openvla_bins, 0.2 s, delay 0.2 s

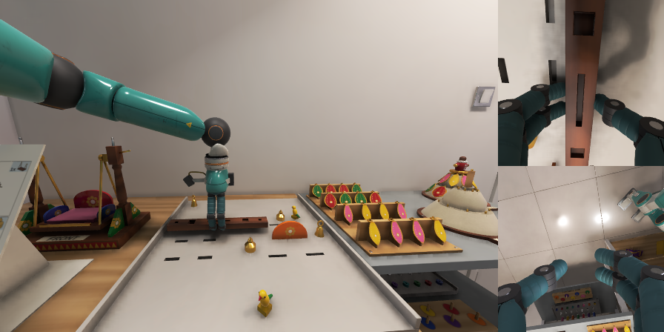R 466 0 -211, 0 98 22, -100 -2 9, 29, tips 0 -24 145, 12 23 146, -12 23 147. L -81 149 451, 0 98 21, -5 -21 98, 24, tips 0 20 144, 12 -21 146, -12 -21 146. Base. Head 46 11. Camera 285, 0 -98 -20

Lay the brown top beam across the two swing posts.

128 128 128 128 128 128 60 128 128 128 128 128 128 128 128 128 108 105 120 128 128 128 19 128 128 128 128 128 128 128 128 128 128 128 128 128 128
